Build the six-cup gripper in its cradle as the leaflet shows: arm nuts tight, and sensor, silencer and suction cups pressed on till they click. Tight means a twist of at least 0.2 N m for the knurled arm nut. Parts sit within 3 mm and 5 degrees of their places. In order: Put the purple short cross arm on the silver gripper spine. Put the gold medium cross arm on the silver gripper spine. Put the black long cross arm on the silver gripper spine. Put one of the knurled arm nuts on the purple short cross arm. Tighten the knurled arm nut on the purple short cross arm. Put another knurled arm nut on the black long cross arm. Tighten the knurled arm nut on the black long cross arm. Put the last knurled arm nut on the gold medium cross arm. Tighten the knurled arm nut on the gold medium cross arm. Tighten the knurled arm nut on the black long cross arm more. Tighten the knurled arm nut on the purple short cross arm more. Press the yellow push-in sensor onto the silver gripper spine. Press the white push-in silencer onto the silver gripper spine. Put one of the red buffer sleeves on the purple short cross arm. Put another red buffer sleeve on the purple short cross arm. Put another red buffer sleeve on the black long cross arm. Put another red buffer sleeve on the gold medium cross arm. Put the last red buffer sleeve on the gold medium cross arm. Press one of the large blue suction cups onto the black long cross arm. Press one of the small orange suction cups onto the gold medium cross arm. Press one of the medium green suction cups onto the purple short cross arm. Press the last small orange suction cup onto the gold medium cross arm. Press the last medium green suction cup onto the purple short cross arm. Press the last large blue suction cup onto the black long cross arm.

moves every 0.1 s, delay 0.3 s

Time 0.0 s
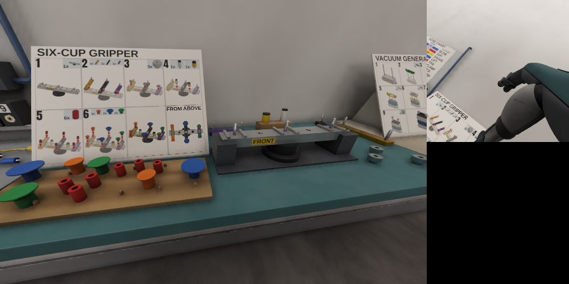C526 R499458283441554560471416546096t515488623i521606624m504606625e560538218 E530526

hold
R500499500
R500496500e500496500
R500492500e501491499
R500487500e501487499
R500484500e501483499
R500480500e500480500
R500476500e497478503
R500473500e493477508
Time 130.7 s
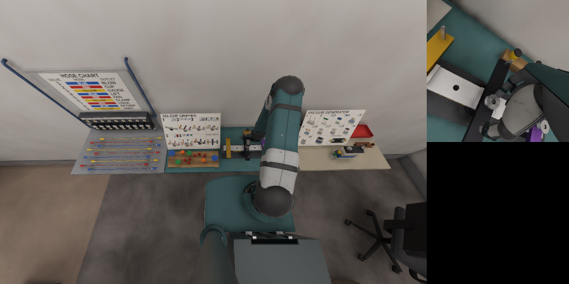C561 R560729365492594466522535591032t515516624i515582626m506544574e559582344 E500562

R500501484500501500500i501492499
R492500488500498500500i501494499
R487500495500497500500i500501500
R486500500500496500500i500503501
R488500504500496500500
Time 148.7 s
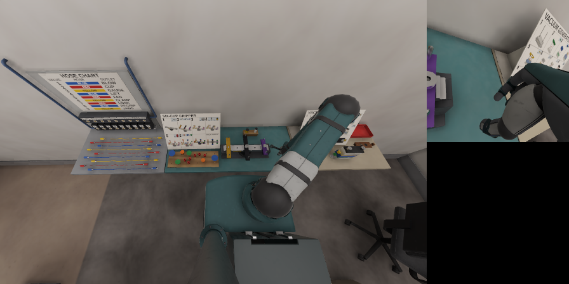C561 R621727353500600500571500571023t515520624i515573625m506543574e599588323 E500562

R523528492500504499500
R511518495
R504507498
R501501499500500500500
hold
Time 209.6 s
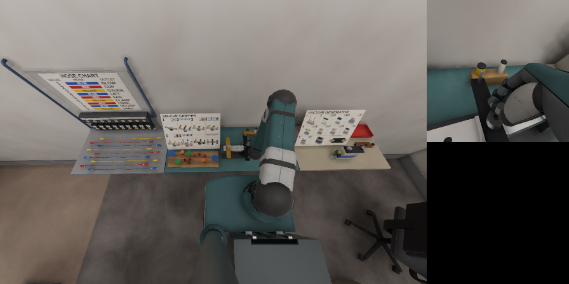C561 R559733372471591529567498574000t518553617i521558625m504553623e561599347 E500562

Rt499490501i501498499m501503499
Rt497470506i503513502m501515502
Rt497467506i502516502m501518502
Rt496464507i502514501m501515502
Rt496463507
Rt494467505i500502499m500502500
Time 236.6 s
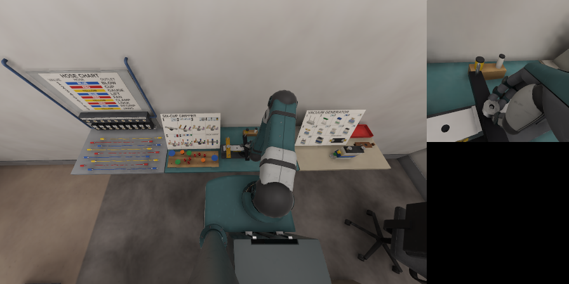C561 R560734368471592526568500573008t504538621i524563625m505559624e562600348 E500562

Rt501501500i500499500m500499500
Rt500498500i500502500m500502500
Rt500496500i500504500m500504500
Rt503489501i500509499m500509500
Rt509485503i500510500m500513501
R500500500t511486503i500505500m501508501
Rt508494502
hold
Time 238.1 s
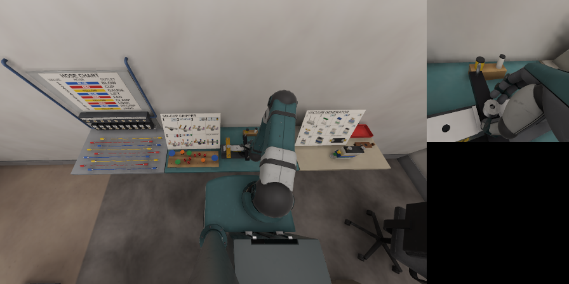C561 R560734368471592526568500574036t515521624i524573625m506573625e562600348 E500562

R498499501497486488500
R498500501497486488500
R498500501497486488500
R498499501497486488500
R498499501497486488500
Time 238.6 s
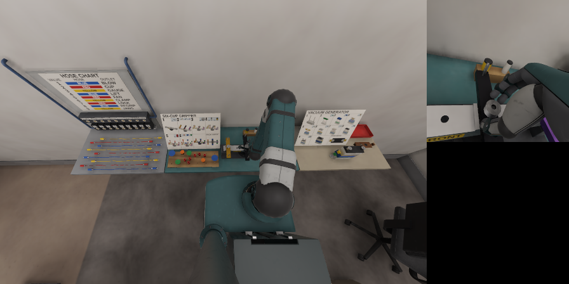C561 R559734369483597518550493586036t515521624i524573625m506573625e560599348 E500562

R498500500498485488500
R498500500498485488500
R498500500497486488500
R498500500497486488500
R498500500498486488500
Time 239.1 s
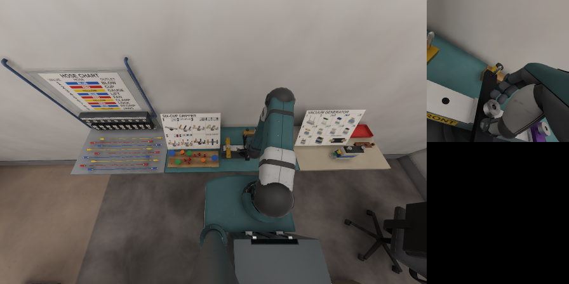C561 R559734369502599511523489597036t515521624i524573625m507573625e558597348 E500562

R498500500498485488500
R498501500498485488500
R498501500498486488500
R498500500498486488500
R498500500498487489500
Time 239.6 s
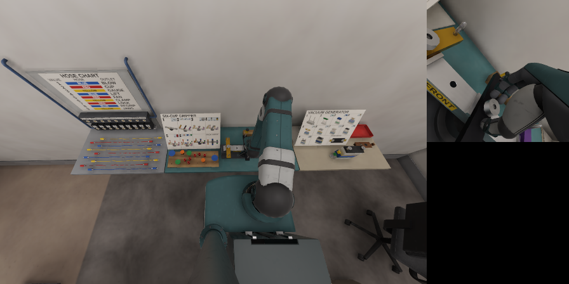C561 R559734369522597509493492599036t515521624i524573625m507573625e556597349 E500562

R498500499498489491500
R499500499499492493500
hold
hold
Rt500504500i500495500m500496500
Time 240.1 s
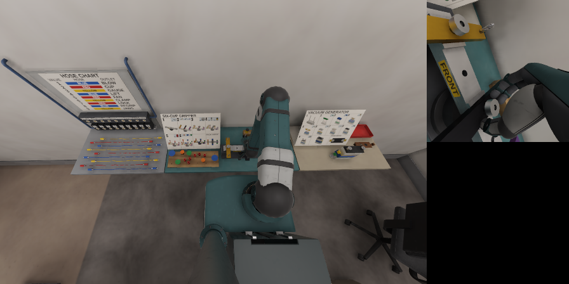C561 R559734369538592513469499595036t515521624i524573625m507573625e554597349 E500562

hold
Rt500504500i500495500m500496500
Rt500504500i500495500m500496500
Rt500504500i500497500m500496500
Rt500504500i500500499m500496500
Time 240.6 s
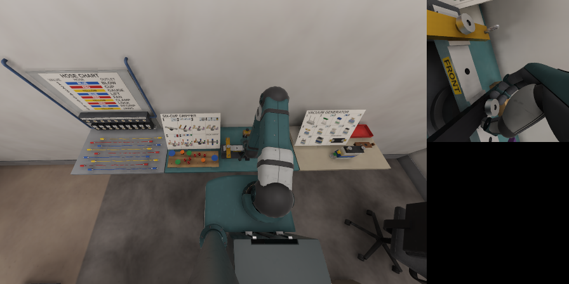C561 R559734369539591514467500594029t515524624i524568626m506569625e554597349 E500562

R500501500499500500500t500504500i500500499m500496500
Rt500504500m500501500
Rt500503499i499498500m500498499
Rt502517495i499491498m499491497
R500500500t503529488i498485495m499485493
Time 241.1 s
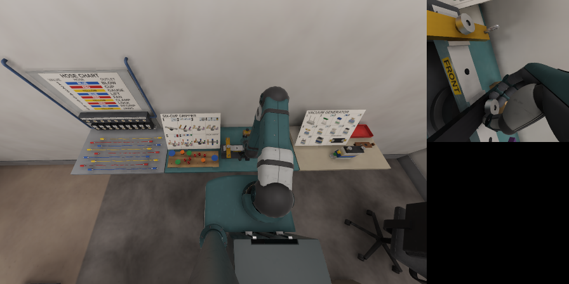C561 R559734369539591513467500594022t515529624i524567625m506565625e554597349 E500562

Rt502524491i498488496m499488495
Rt502524491i498487496m500488495
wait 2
Ri498488497
hold
R500499500499504503500
R501499501498508507500
R501499501498510508500
R501499501498510508500
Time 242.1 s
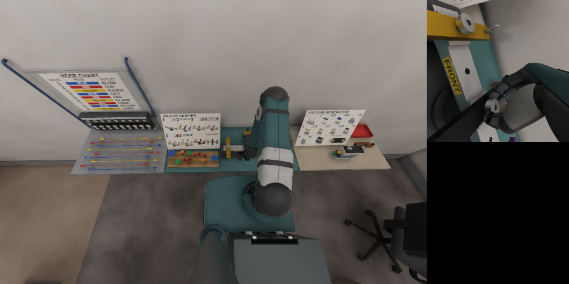C561 R559734369537592512469500595018t515531624i524566625m506563625e554597349 E500562

R502499501498510508500
R502499501499510508500t505524491
R502499500499510508500t506527489i498486496m499488495
R502499500499510508500t507531487i498485495m499486494
R502499500500511508500t508534484i497483494m499485493
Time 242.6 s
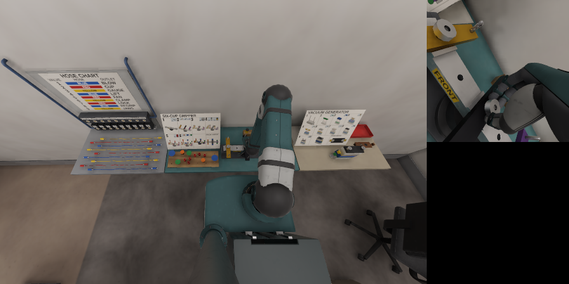C561 R559734369524597503487500599017t513531624i524565625m506563624e555594348 E500562

R502498500500510507500
R502498501500510507500
R502499501501510507500t511533485
R502498500501511507500
R502498500501511507500
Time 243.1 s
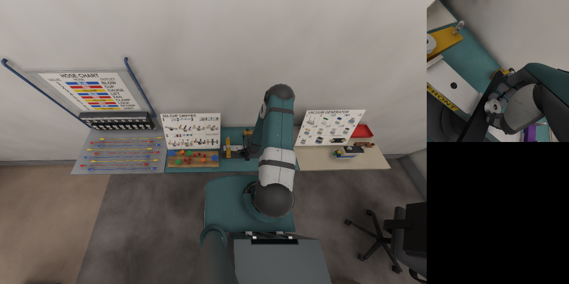C561 R559734369510599499506500600015t510533623i524564625m505562624e557593348 E500562

R502499500501511507500t514533484
R502499500502511507500
R502499499502511507500
R503499499502511507500t517533484m500484493
R502499499502511507500
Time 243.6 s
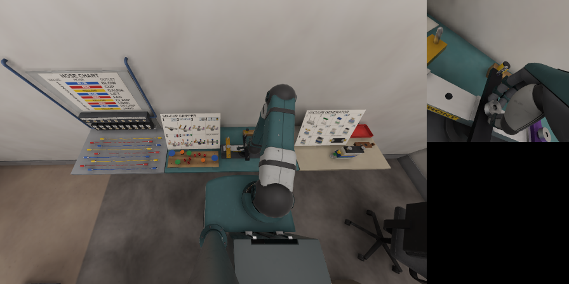C561 R559734369497600501526500597014t507533623i524562625m506563624e558594348 E500562

R502499499502510507500
R502500499503511507500t520533484
R502500499503511507500
R502500499503511507500t522533484
R502500499504511507500
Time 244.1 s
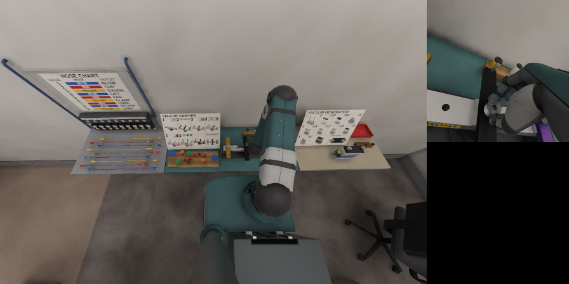C561 R559734369485599507543500590014t506534622i524562625m507563624e559595348 E500562

R501500499505511507500t523533483i497485493m498483492
R501500499505511507500
R501500499506511508500t525532484i496483493
R501500500506511507500i495481492m500484493
R502500501504508505500
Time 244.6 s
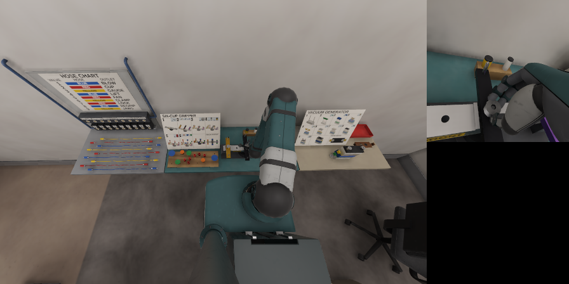C561 R559734369475595518559500580011t505536621i525563625m506562624e561598348 E500562

Rt513528488i497484494m500485494
R498499502
hold
R499500501500500500500
hold
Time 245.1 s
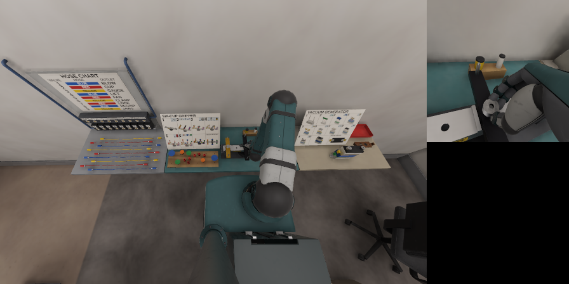C561 R559734368471592526568500574009t505538621i524564625m507560624e562600348 E500562

R498500501
Rt515525489i497484494
R499500500500500500500
hold
hold
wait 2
